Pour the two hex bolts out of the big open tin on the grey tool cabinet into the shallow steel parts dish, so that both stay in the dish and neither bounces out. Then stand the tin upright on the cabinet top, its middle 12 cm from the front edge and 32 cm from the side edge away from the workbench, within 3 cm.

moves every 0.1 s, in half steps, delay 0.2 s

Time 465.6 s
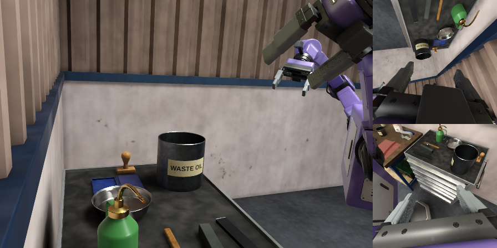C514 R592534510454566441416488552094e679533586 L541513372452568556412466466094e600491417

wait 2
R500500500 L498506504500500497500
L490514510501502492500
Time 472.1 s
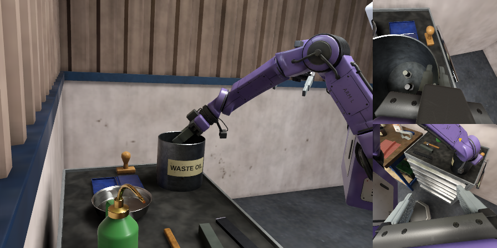C514 R592534510454566441416488552094e679533586 L495582494429570507506496600014e586503439

L500496500
L500486500
L500472500
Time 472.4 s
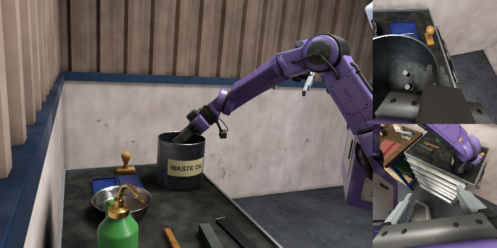C514 R592534510454566441416488552094e679533586 L495582494429570507506496600014e586503439

L500452500
L500448500
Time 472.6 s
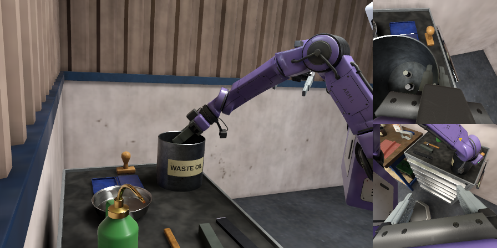C514 R592534510454566441416488552094e679533586 L495581494429570507506496600014e587502438

L502450499
L503464498
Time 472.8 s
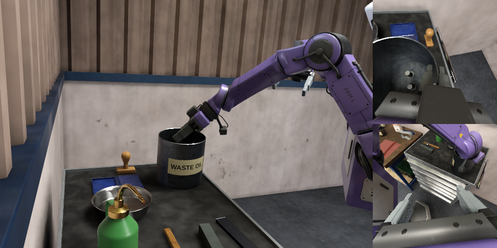C514 R591534510454566441416488552094e679533586 L495578494429570508506495600014e587502437

L502478499
hold
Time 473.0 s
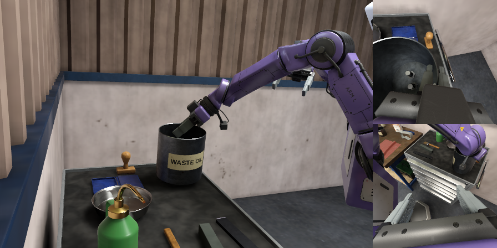C514 R592534510454566441416488552094e679533586 L495574494429570508506495600013e587500435

hold
hold
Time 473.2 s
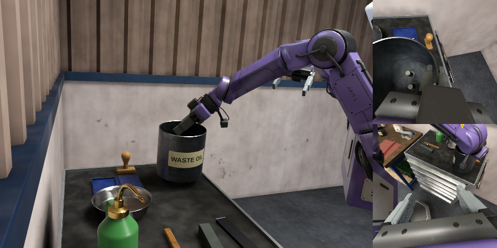C514 R592534510454566441416488552094e679533586 L495573494428569508506495600013e587500434

L503498500497500500500
hold
hold
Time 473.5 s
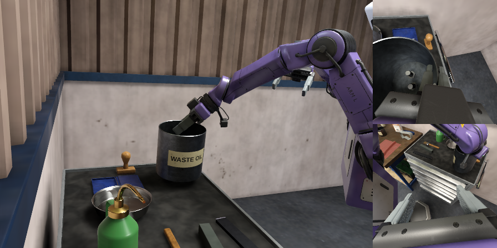C514 R592534510454566441416488552094e679533586 L495573494428569508506495600013e587500434

L502498499
L500496497498502501500
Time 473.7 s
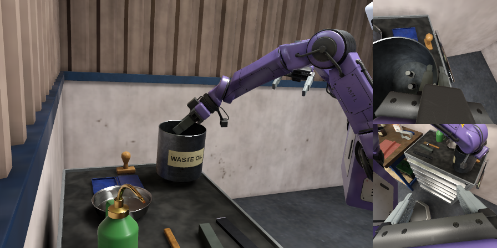C514 R592534510454566441416488552094e679533586 L495573494429570507506495600013e587500434

L495490496501502502500
L487480492504504502500
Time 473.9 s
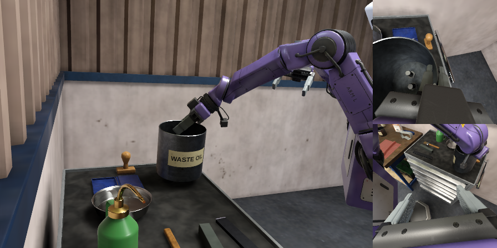C514 R592534510454566441416488552094e679533586 L495573494429570507506495600013e587500434

L468462487511506502500e479496458
L452446478518508501500e469496438
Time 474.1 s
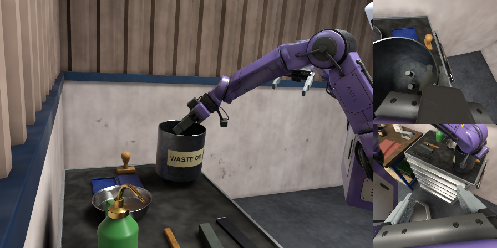C514 R592534510454566441416488552094e679533586 L494572494428569509507494600013e587500434

L434430471527510503500e458498419
L425422466532512503500e451506407
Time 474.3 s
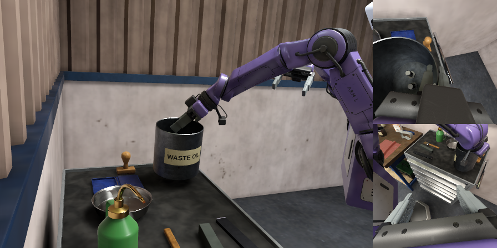C514 R592534510454566441416488553094e679534586 L491568493428568514509490599013e585500429

L420418462536512506500
L418420459538512504500
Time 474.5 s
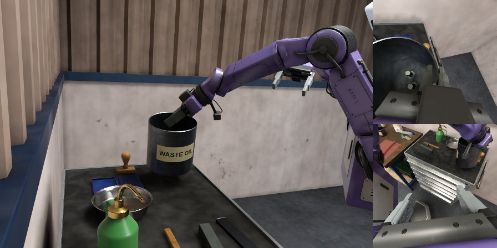C514 R592534510454566441416488553094e679533586 L485562491428566522512481597013e581500422

L418424456540510503500
L420428455541510502500
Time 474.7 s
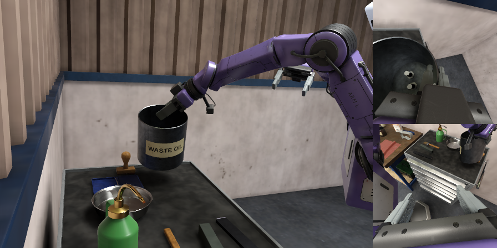C514 R592534510454566441416488553094e679534586 L480557488428563530515473595013e579500417

L422434451541508502500
L425440449544506502500
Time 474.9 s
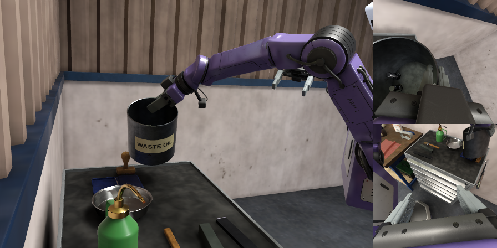C514 R592534510454566441416488553094e679534586 L471549484429558541519459589013e571505405

L427448445544504502500
L431456444546502501500
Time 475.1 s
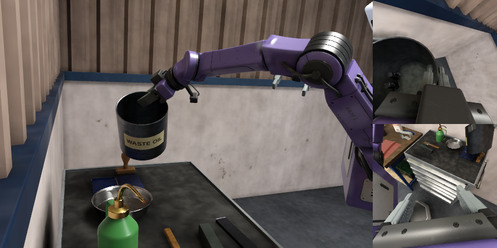C514 R591534510454566441416488553094e679534586 L464544480430552550521449583013e567510398

L437466442546498501500
L443474440547496503500
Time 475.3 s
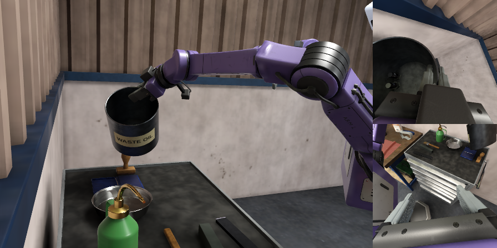C514 R592534510454566441416488553094e679534586 L458541475431545557522438576013e563516393

L452486438547492503500
L459496438547492503500
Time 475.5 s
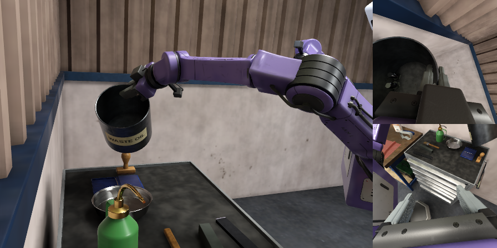C514 R591534510454566441416488553094e679534586 L454539472430539560522431569013e561519390

L469508438545488504500
L478518439545486504500
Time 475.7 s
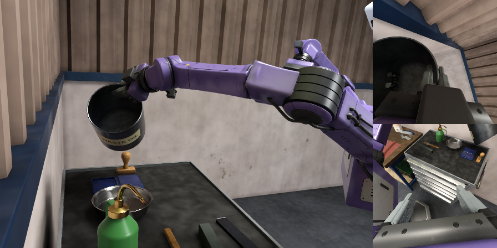C514 R591534510454566441416488552094e679534586 L449538465428527564521420557013e559526384

L489528441544484505500
L499538444544482505500
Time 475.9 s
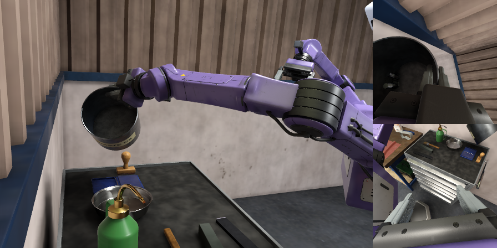C514 R591534510454566441416488552094e679534586 L446539460425518564520414547013e558531379

L510548446542480506500
L518554447540478508500e514518462
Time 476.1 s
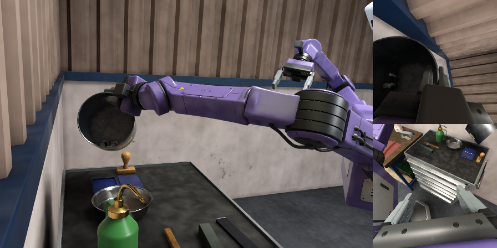C514 R591534510454566441416488552094e679534586 L446542455422509562519409537013e559534375

L524558452538476507500e513516468
L529558459533476508500e510520473
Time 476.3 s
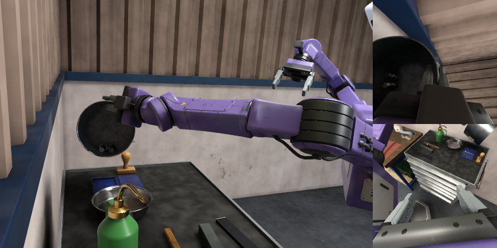C514 R591534510454566441416488552094e679534586 L446546452419502559519406529013e559536373

L530554466528480507500e506524478
L529544471522482506500
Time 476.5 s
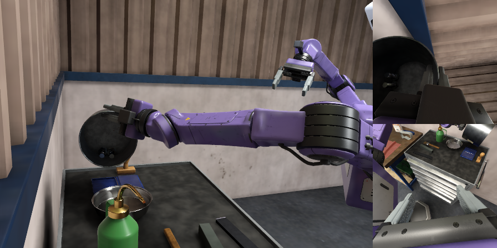C514 R592534510454566441416488552094e679533586 L449552447414493551520404519013e561538369

L523530481516488505500
L516520488512492503500
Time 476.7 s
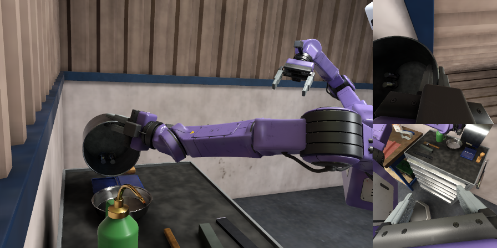C514 R591534510454566441416488552094e679534586 L451556444412488546520403514013e561540367

hold
hold
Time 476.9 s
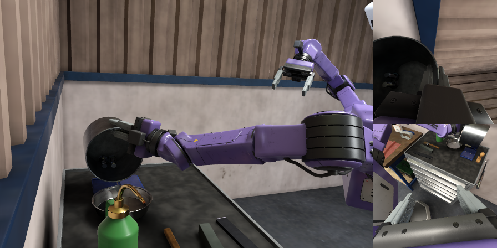C514 R591534510454566441416488552094e679534586 L452559443411486543521403511013e562541367

hold
hold
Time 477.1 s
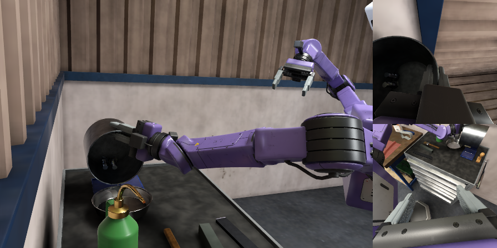C514 R591534510454566441416488552094e679533586 L453560443410485542521403510013e561541367

hold
hold
L503494500
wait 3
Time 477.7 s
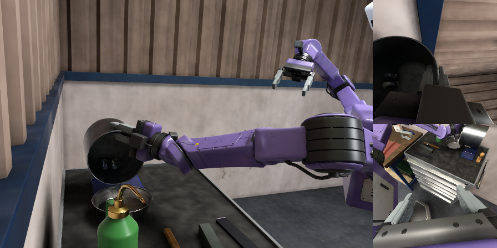C514 R591534510454566441416488552094e679534586 L453559443411485542521403510013e562541367

L507496492506498505500
L513496483510496510500
L520498470519492516500
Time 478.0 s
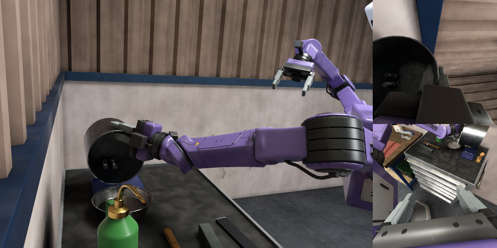C514 R592534510454566441416488552094e679534586 L453559443411485542521403510013e562541366

L524500462523490521500
L523502463524492519500
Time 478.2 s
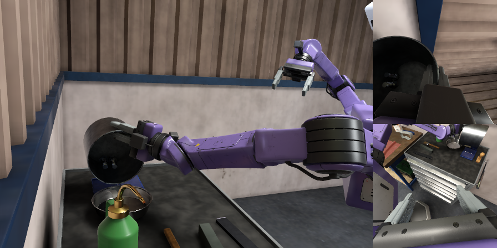C514 R591534510454566441416488552094e679534586 L454559441410482540524403508013e562543365

L519502469522494516500
L515502474518498511500
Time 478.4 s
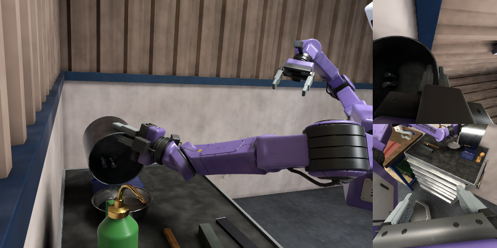C514 R592534510454566441416488552094e679534586 L456559438410474536529404502013e562545364

L513500478517498510500
L510500480517500510500
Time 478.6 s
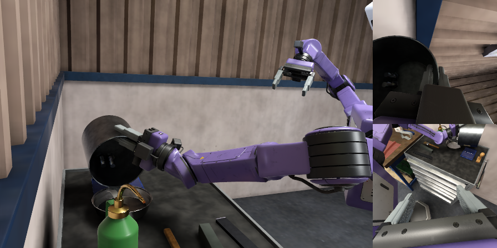C514 R591534510454566441416488552094e679534586 L457560436411469534532405498013e562546363

L510500483516500508500
L510502483516500508500
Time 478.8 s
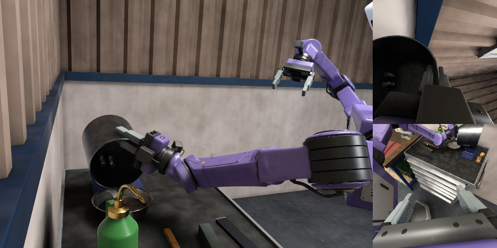C514 R591534510454566441416488552094e679534586 L458560434412465531535406494013e563548362

L510502483516500508500
L510500483516500508500
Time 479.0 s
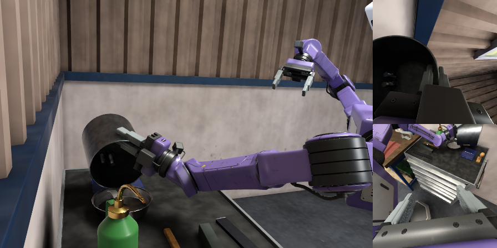C514 R592534510454566441416488552094e679534586 L459561433412462530536407490013e563548362

L510502483516500508500
L508502484516498508500
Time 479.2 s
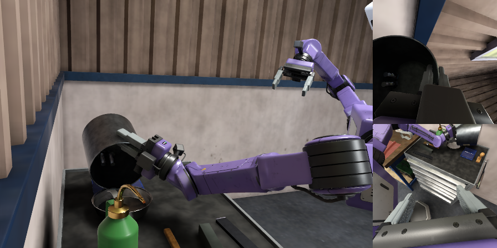C514 R591534510454566441416488552094e679534586 L459561431413459528538409486013e563549362

L508502484516498508500
L506502488
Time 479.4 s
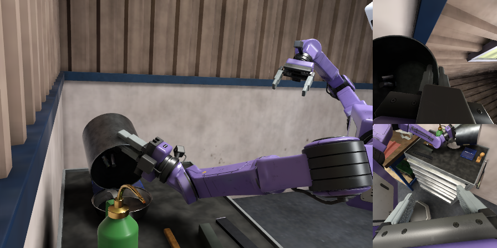C514 R592534510454566441416488552094e679534586 L460561429414456527540410482013e562550362

L506500491508500504500
hold
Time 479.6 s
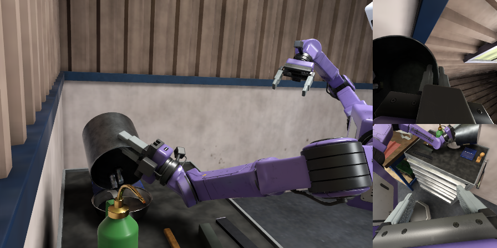C514 R592534510454566441416488552094e679533586 L461562428415453524542412479013e562550363

hold
hold
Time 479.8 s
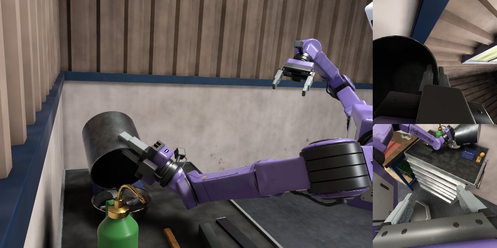C514 R592534510454566441416488552094e679534586 L461562427415452523543413477013e562551363

hold
hold
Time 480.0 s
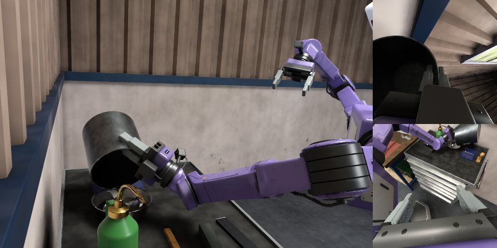C514 R592534510454566441416488552094e679534586 L461562427415452523543413477013e562551363

hold
L500500500
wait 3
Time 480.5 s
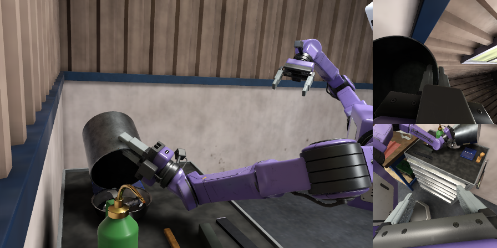C514 R592534510454566441416488552094e679534586 L461562427415452523543413477013e562551363

hold
L510496503497498500500
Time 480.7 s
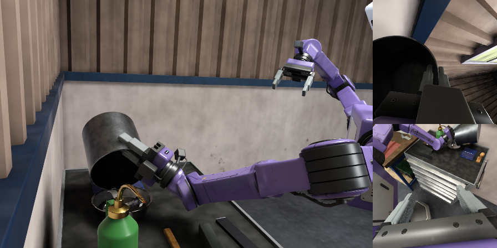C514 R592534510454566441416488552094e679534586 L461562427415452523543413477013e562551363

L522494509493498498500
L540492518488494494500
L558488525480490490500
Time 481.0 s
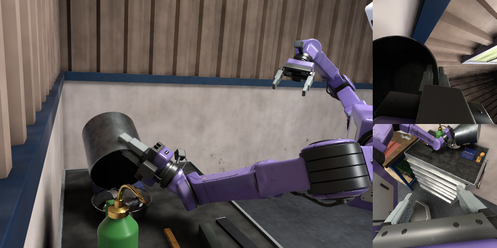C514 R592534510454566441416488552094e679534586 L461562427415453523543412478013e563551362

L572484534472488486500
L580480538467488482500
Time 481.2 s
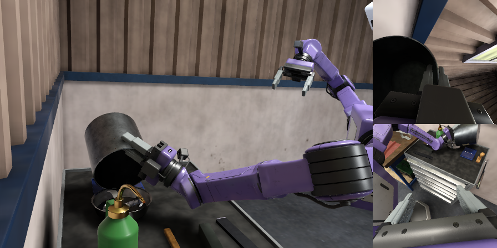C514 R591534510454566441416488552094e679534586 L465562429414456524541410482013e565551359

L580476541463490480500
L575476541462492478500
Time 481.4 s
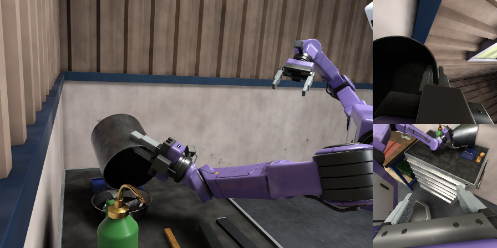C514 R592534510454566441416488552094e679534586 L471561431410462524537407492013e568551355

L567476540461494477500
L560478538461496477500
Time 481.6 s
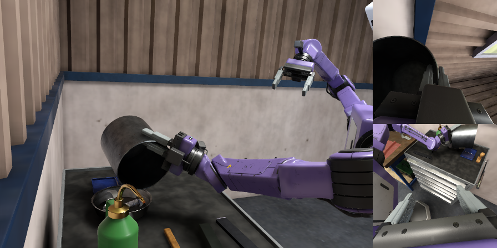C514 R592534510454566441416488552094e679534586 L477559435407471524531405503013e572552352

L553480535459498475500
L548482532459498475500
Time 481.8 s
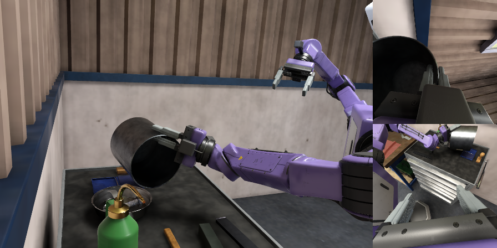C514 R592534510454566441416488552094e679534586 L483558438405481525523404515013e574552351

L541486529459500475500
L537488527459500475500
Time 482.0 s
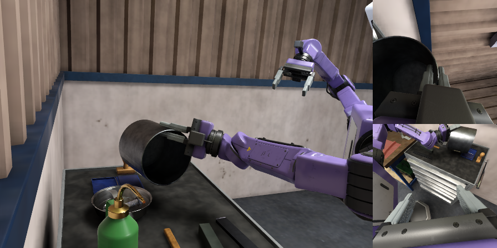C514 R592534510454566441416488552094e679534586 L486556440404489526518405524013e574552350

L532490526459502475500
L528492524459502475500e493450520
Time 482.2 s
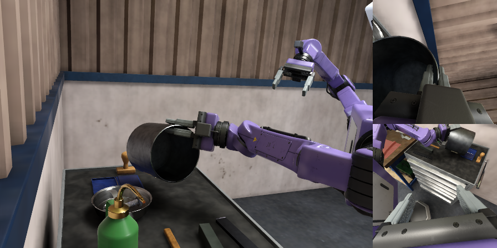C514 R592534510454566441416488552094e679534586 L491555443404502527509408538013e574548351

L524496522461504474500e492450523
L521502522461504474500e492448526
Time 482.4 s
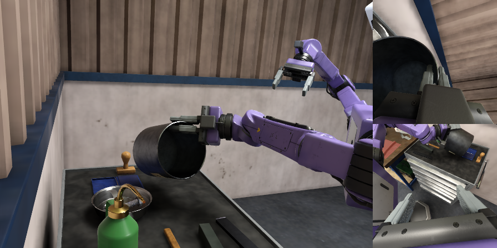C514 R592534510454566441416488552094e679533586 L493554445404512526502413549013e574544352

L519506519459506475500
L516510518459506475500
